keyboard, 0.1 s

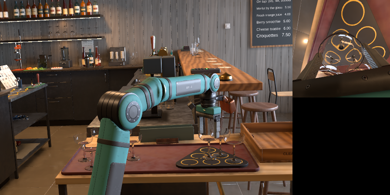R 255 448 1631, 0 100 0, -55 0 83, 91. Camera 599, -1 17 99, 100 4 0

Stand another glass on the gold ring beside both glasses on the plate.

> x5
